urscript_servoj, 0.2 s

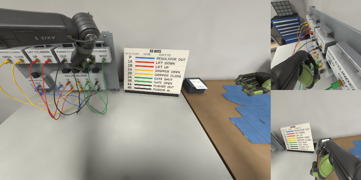R joints 125 101 -104 97 -56 64 -158, 412 -438 1088, 15 77 -62, 98 -18 1, 15, tips 17 25 106, 17 68 107, 6 43 74, -10 40 66, -21 39 59. L joints 133 29 -120 91 -92 93 -27, 568 223 1120, 50 -12 -86, 0 -99 15, 0, tips 18 -37 106, 18 -58 107, 6 -45 62, -10 -44 55, -23 -43 51. Torso joints 364. Base. Camera 106 -3 1342, 76 -1 -65, -2 -100 0
servoj([2.1861, 1.7694, -1.8137, 1.6877, -0.9745, 1.1110, -2.7586]) # right
rq_move(215) # right
set_thumb([0.017, 0.025, 0.106]) # right
set_index([0.017, 0.068, 0.107]) # right
set_middle([0.006, 0.043, 0.074]) # right
set_ring([-0.010, 0.040, 0.066]) # right
set_little([-0.021, 0.039, 0.059]) # right
servoj([2.3199, 0.5083, -2.0950, 1.5855, -1.6074, 1.6246, -0.4688]) # left
rq_move(255) # left
set_thumb([0.018, -0.037, 0.106]) # left
set_index([0.018, -0.058, 0.107]) # left
set_middle([0.006, -0.045, 0.062]) # left
set_ring([-0.010, -0.044, 0.055]) # left
set_little([-0.023, -0.043, 0.051]) # left
set_torso([0.364])
set_base([0.000, 0.000, 0.0000])

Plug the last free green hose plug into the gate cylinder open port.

rq_move(214) # right
set_thumb([0.017, 0.026, 0.106]) # right
set_middle([0.007, 0.043, 0.075]) # right
servoj([2.2955, 0.4948, -2.0996, 1.5607, -1.6202, 1.6079, -0.4707]) # left
set_thumb([0.019, -0.045, 0.102]) # left
set_index([0.020, -0.048, 0.101]) # left
set_little([-0.022, -0.043, 0.051]) # left
set_base([0.000, 0.000, -0.0006])
